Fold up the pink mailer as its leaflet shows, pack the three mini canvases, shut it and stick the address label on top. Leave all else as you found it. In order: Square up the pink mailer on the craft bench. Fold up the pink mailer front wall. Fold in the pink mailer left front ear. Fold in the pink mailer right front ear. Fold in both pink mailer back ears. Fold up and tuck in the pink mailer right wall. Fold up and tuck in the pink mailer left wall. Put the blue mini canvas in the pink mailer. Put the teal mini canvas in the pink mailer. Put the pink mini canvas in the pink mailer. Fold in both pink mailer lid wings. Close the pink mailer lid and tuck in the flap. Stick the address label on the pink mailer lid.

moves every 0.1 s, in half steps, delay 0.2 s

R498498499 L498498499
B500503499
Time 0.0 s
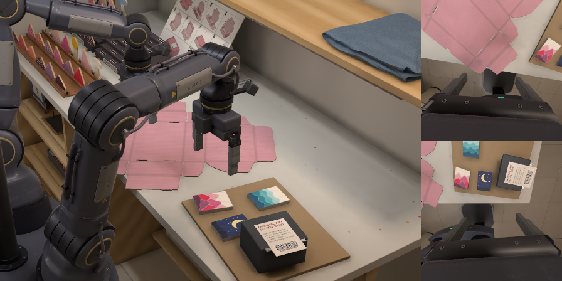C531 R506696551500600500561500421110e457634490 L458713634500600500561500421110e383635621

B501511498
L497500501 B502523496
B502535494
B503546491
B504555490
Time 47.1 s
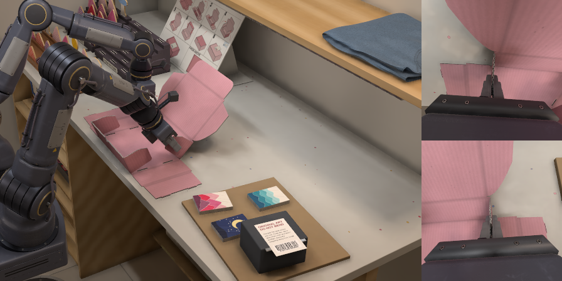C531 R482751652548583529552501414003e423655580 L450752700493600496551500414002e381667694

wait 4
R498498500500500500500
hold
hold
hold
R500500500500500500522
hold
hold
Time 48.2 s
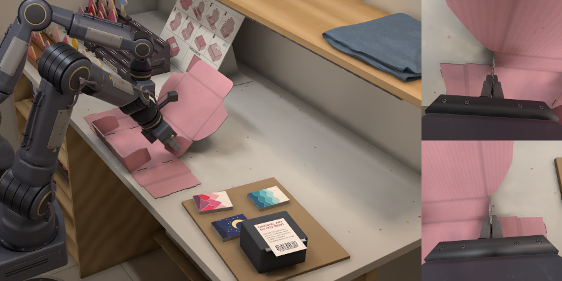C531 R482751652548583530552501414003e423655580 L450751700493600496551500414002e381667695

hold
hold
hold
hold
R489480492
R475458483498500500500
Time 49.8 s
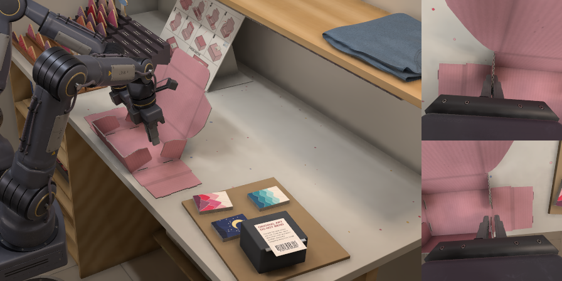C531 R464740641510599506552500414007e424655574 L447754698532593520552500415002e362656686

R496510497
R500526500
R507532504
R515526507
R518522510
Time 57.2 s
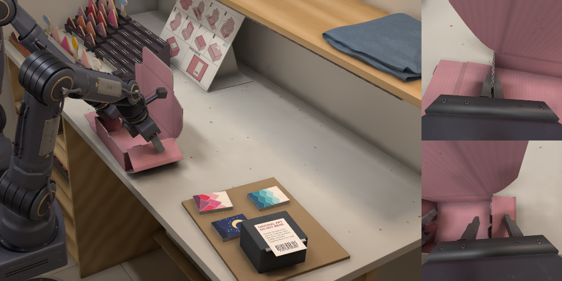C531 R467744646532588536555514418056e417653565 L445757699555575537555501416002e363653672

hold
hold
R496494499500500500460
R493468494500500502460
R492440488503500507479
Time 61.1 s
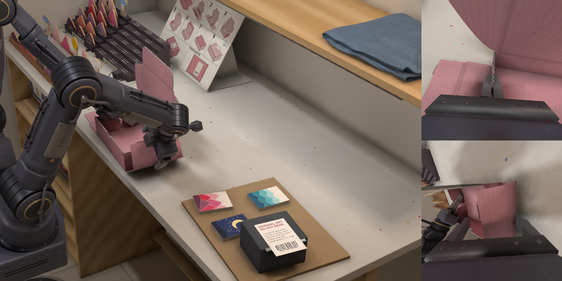C531 R464744644468572561533569436100e431658568 L445757699555575537555501417002e363653672

R491472514513500505484
R491484514510500502500
R492496511508500500481
R495506505505500495500
R498512500500500490488
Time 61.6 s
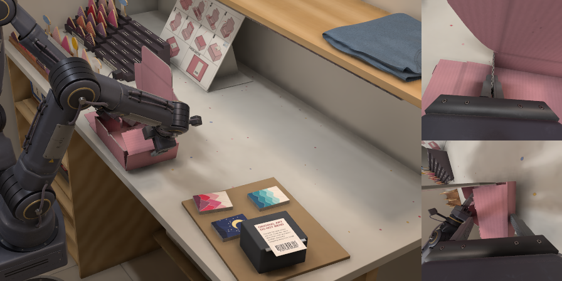C531 R462739647466565568531576443071e430658567 L445757699555575537555500417003e363653672

R498516498493500482500
R498518500487502475500
R498520500480504467500
R498520502479506465500
R498514502487504475500
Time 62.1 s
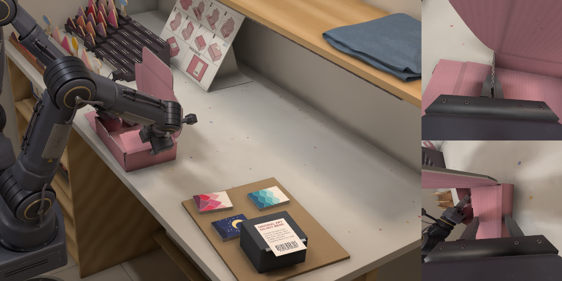C531 R462743647476573564541567438059e428657566 L445757699555575537555501417002e363653672

hold
hold
hold
R506504509489504482497
R514508519481510463500
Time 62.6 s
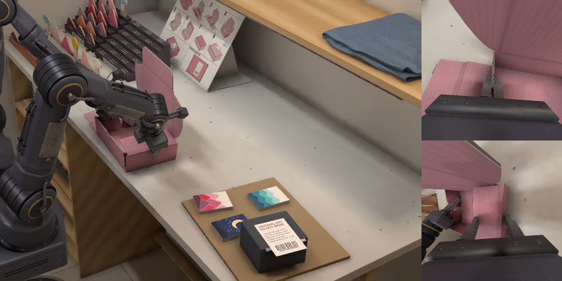C531 R462745647489580558548556432059e423655565 L445757699555575537555501417002e363653672

R514510521477514454500
R509512514475516454500
R503514507474518456500
R502520502474520456500
R506528493481520453500e418486591
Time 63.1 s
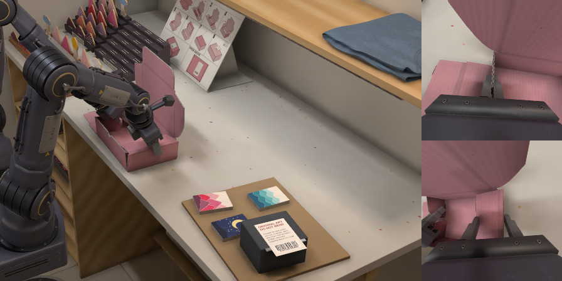C531 R465748650525588540553522418056e416652572 L445757700554575538556501417002e363653672

R508532481489518455496
R509530477497512467500
R506528479502506480460
R505516487502502490460
R500506492501500496460
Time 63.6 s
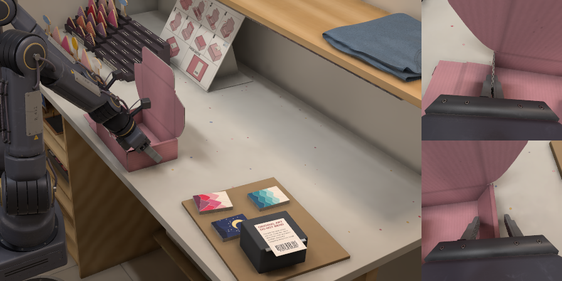C531 R466754648555579529546500411055e397651591 L445757700555575537555501417002e363653672

R502502492498500500467
hold
hold
hold
hold
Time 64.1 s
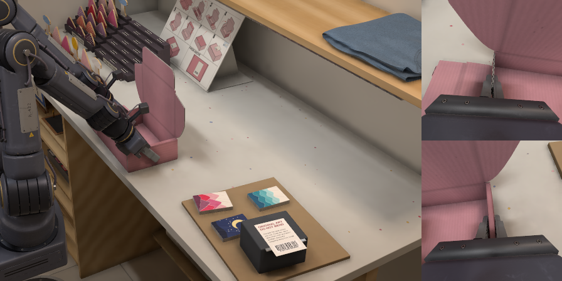C531 R467755646556576532547502412010e391652596 L445757699555575537555501417002e363653672

R500500500
hold
R500498500
R500496500
hold
hold
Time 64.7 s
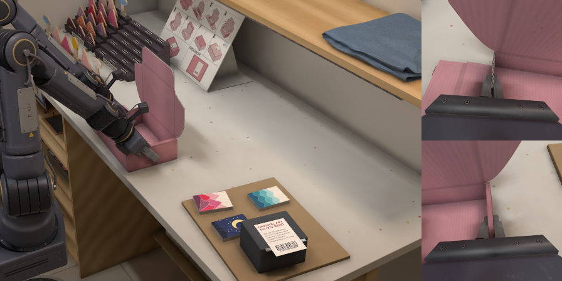C531 R466755646557576531547500412009e391652596 L445757699555575537555501417002e363653672

hold
R500506500
R500512500
R500516498
R500522498
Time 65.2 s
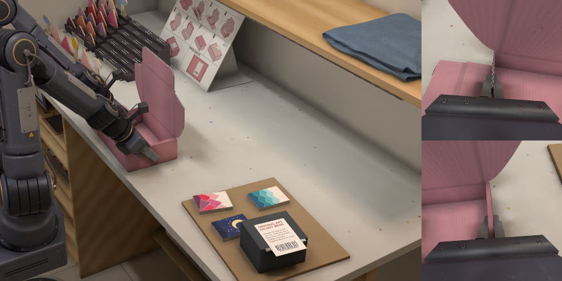C531 R466755646557576531548500412009e391652597 L445757700555575537555501417002e363653672

R500528498
R500532498
R500532498
R500528498
R500518498
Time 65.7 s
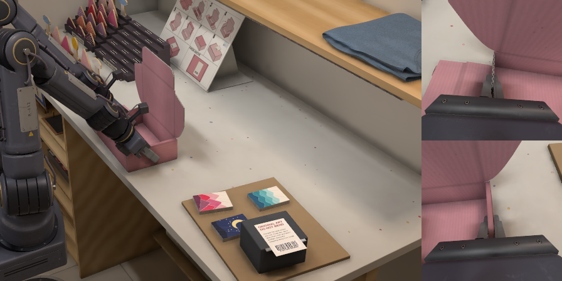C531 R466756646557577531548500412010e391652598 L445757700555575537555501417002e364653672

R500510498
R500508498
hold
hold
L500500500500500500500
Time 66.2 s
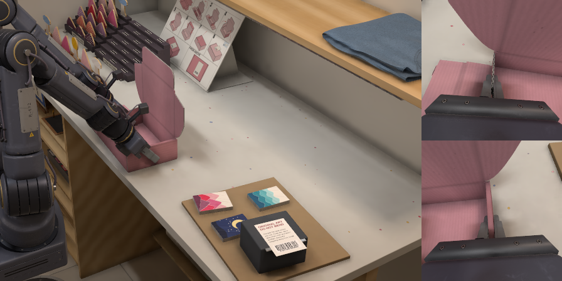C531 R466756646556577531548500412009e391653597 L445757699555575537555501417002e363653672

hold
hold
hold
L500500500502500500520
hold
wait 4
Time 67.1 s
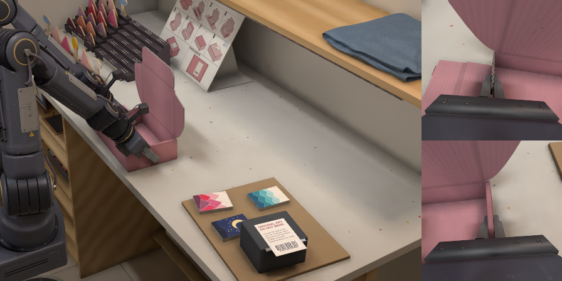C531 R466756646556577531548500412009e391653597 L445757699555575537555501417012e363653672

L498496500
L482476498502502500500
L462450494502506500500
R500506498500504500500 L449432492502508498500
L446432493500508500494
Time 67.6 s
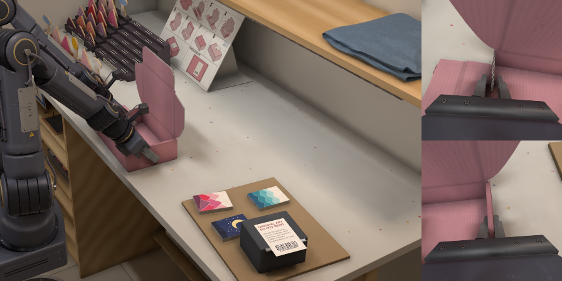C531 R466756646556577530547500412009e391653597 L444756699554576537555502416022e361653673

L456448517496506511500
L466466548489502522500
L472478568486500530494
L468484579483500533500
L462492588480502537497
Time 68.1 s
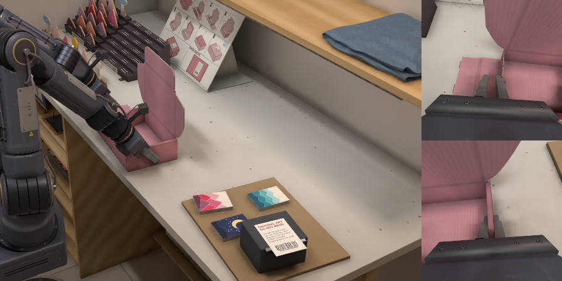C531 R466756646557577530546500411009e391653598 L431741704549582530550502413011e336653683

L457508591480502539500e543506519
L458528585479502541497
L463554570480500539500
L473570552482500537500
L484570527486500530500
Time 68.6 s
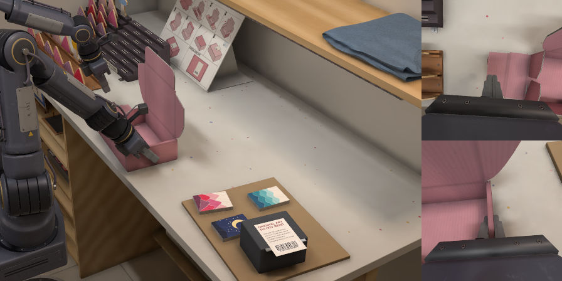C531 R466756646557576530546500411009e390653598 L422743725522596516549504413000e344654687

L492558511489500522500
L496532501493500513500
L498510500
hold
hold
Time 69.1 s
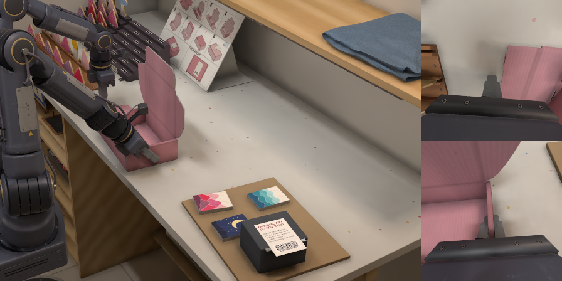C531 R466756646558576530546500411009e390653599 L418758732498600503548504412000e363659693

L506514501
L510526502
L509522498
L506506491
L507504487
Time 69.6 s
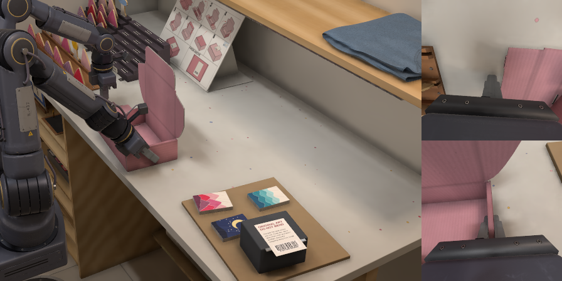C531 R466756646558576530546500411009e390653599 L419761733498600503548504412000e365660694

L509502484496500497500
L507496485480500490500
L504486489461500480500
L501478496452500476500
L501476496450500474500
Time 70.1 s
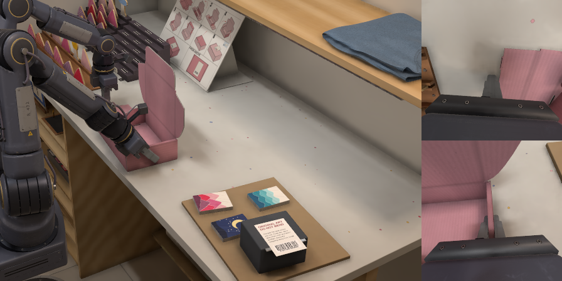C531 R466756646558576530546500411009e389653599 L421761731502600495548494412000e363661697

L502476492450500474500
L504474489450500474540
L510470482462500478540
L511468476473500484540
L515462468484500491540
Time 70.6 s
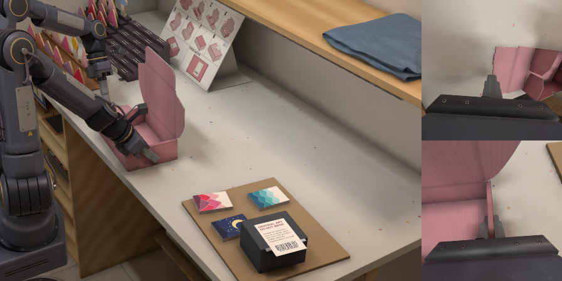C531 R466756646558576530546500411009e389653599 L421755729522587456542451423000e360666707

L517462465493500496540
L521462459498500498539
L521466457501500496526
L522480453497500493500
L524496450492500490503
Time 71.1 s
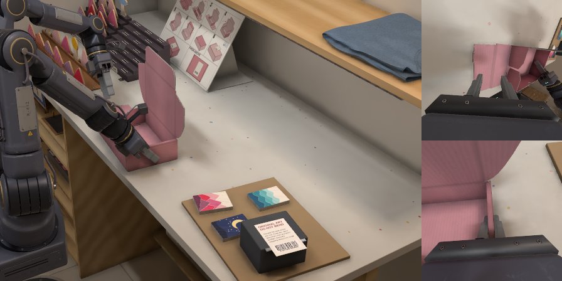C531 R466756646558576530546500411009e389653599 L426745721529578445537438431055e357664705

L522510453490500490500
L518518461494500491500
L517518465496500491500
L515512466497500493500
L515498466503500495500
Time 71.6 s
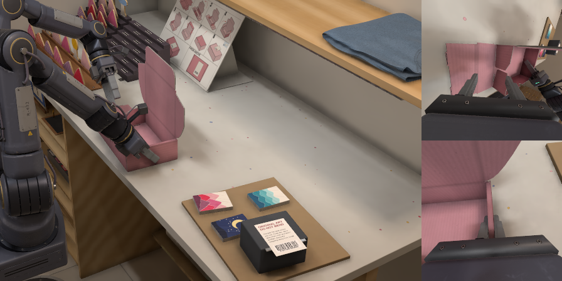C531 R466756646558576530546500411009e389653599 L432747710535573441532431435063e357664705

L515488466511500494497
L517482465517498495500
L517486465523498497500
L517494467527496497500
L514502470529496500500
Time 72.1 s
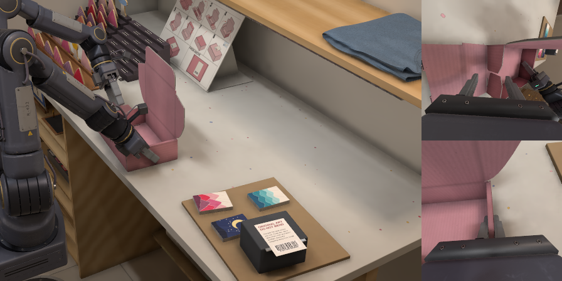C531 R467756646558576530546500411009e389653599 L436745702539575447529435430060e354660700

L508504481518496500500
L502500492508498500500
hold
hold
hold
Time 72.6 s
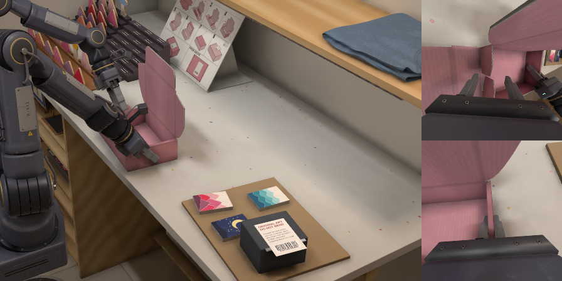C531 R467756646558576530546500411009e389653599 L438746697541582461531447421060e351658696

L481494533507500507483
L462488568515500515460
L451488588523498525460
L449494588530498533460
L451504588534496535460
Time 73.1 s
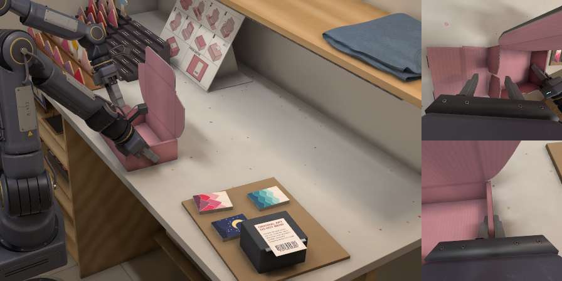C531 R467756646558576530546500411009e389653599 L435745704536586465533452419056e351658695

L454514587534496535500
L460534576532496535500
L468552559529498530500
L481558535520500520500
L491548513
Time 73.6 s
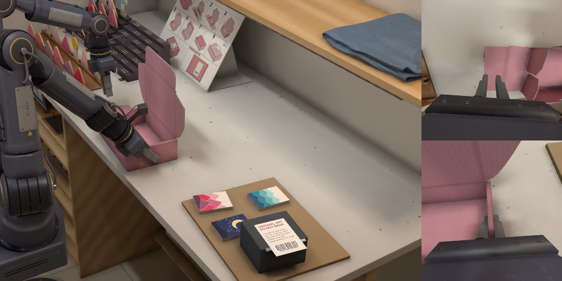C531 R467756646558576530546500411009e389653599 L423747726509599491545487412010e356658695

L496530501504500503500
hold
L500498498
hold
hold
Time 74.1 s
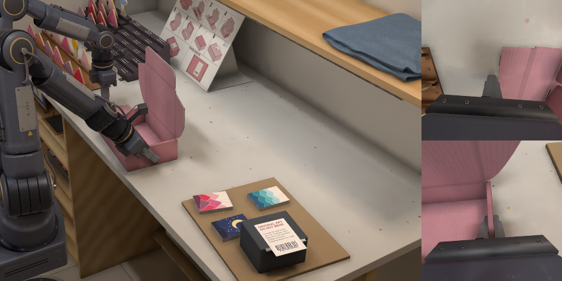C531 R467756646558576530546500411009e389653599 L420758731500600500546500411000e362660696

hold
hold
hold
L498498498
hold
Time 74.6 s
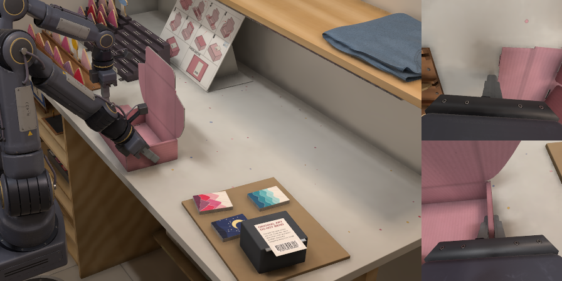C531 R467756646558576530546500411009e389653599 L420757731500600500546500411000e362660696

hold
hold
L499514496500498500500
L501526494
L502522492
L504506491
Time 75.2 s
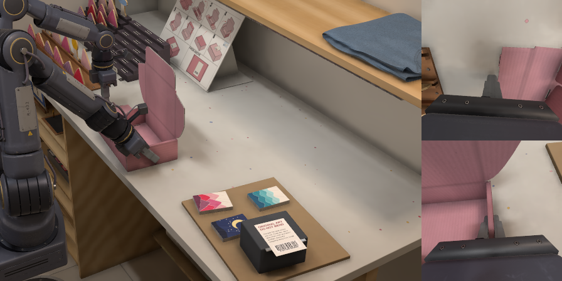C531 R467756646558576530546500411009e389653599 L420759730500600500546500411000e363661696

L505502487
L505500485496500497500
L505492487480500490500
L504482491461500480500
L504476491452500474500
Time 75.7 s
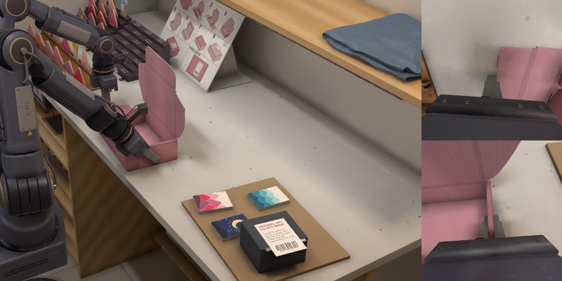C531 R467756646558576530546500411009e389653599 L421761729501600498547498412000e362661697

L504476491450500474500
L504474489448500473500
L507472485450500474540
L508470479460500478540
L514466472471502484540
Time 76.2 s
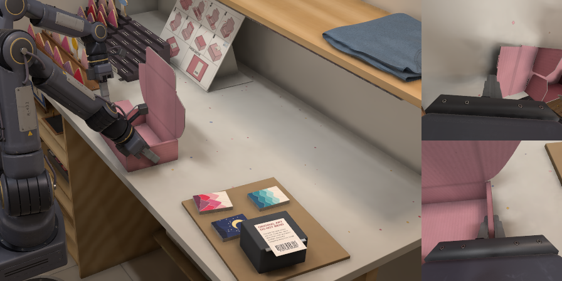C531 R467756646558576530546500411009e389653599 L422755728522588458542452423000e357666708

L518464463484502491540
L521464455491500494540
L522464453496500497535
L521466455501500496522
L522478453497500493500
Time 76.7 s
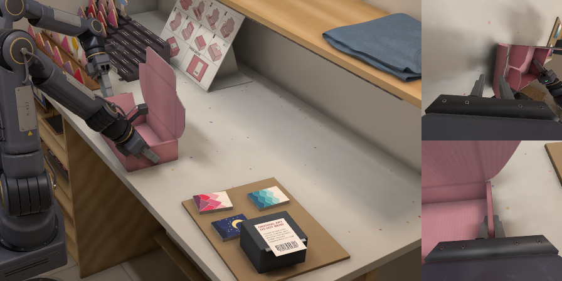C531 R467756646558576529545500411009e389653599 L425748722531576442535435433038e356666709

L522494451494500491503e502494488
L524512454492500490500e509500496
L521520459494502491500
L516520462495500493500
L515510466497500493500
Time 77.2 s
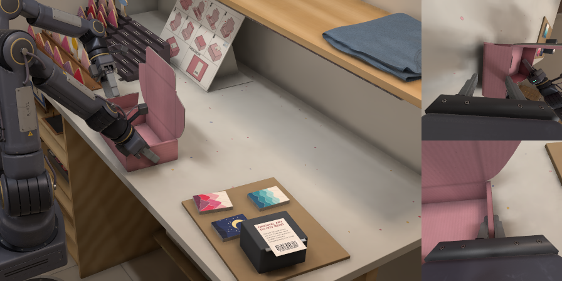C531 R467756646558576530546500411009e389653599 L431745709536571439531429436063e356664706

L515496466504500493500
L517488465511500494497
L519486455515500495500
L523490450517500495500
L525502446521498496500
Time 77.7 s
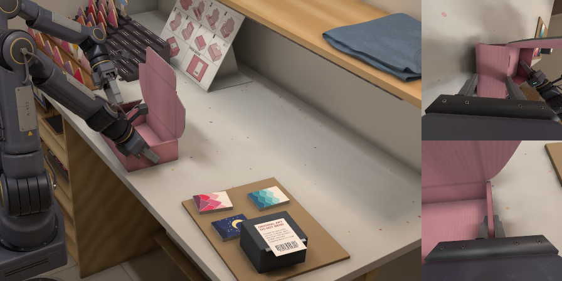C531 R467756646558576529545499411009e390653599 L435745703539572443528432432063e353661702

L525514448523498499500
L519522459513500498500
L515528468
L511530476
hold
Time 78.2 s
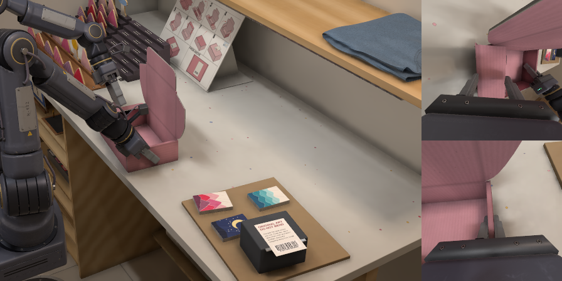C531 R467756645558576528545499411009e390653599 L438741697541582461529447420060e349657695

hold
L508518483
L504508489
L499498494491502496497
L495486503
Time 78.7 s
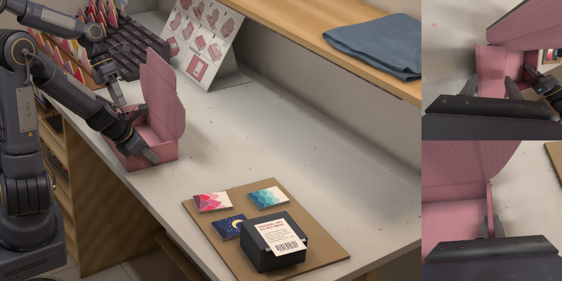C531 R467756645558577528545499411009e391653598 L438741697541582460529447420060e349658695

L488460520492500500500
L480436539489500506500
L470442557488500508500
L463464570488500508500
L460492576488502508500
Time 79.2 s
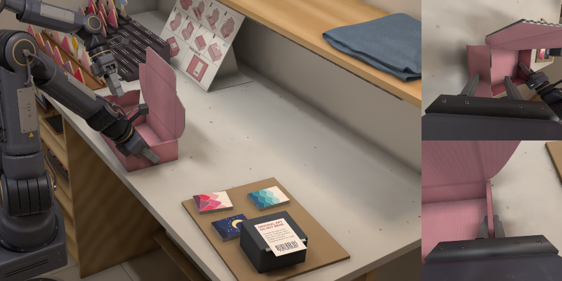C531 R467756646557577529545500411009e391653598 L436734701540580455529442424057e347658695

L460514576488502510500
L470544555488500508500
L478564536490500508500
L488568518493500507500
L494558507493500505500
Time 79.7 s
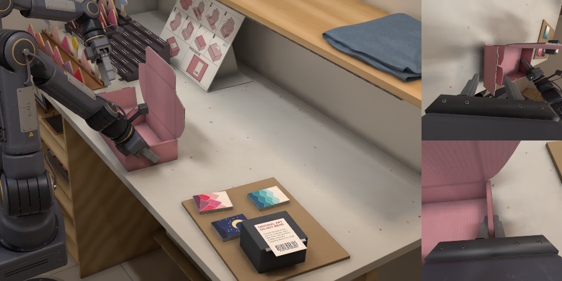C531 R466756646557577529546500411009e390653598 L426735720533577445533436431057e353663704

L498536502495500503500
hold
hold
hold
hold
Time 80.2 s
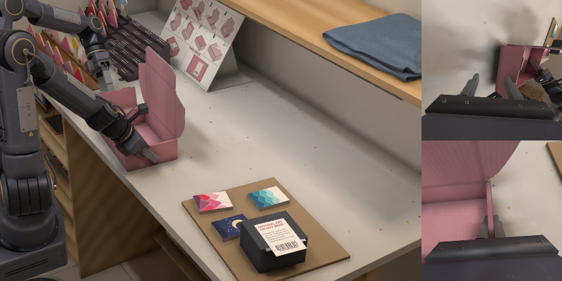C531 R466756646557576530546500411009e390653598 L425746722531575442535434434057e356666708

L505522485502502500500
L512540472502502500503
L518530461
L521502457500500498505
L522486453
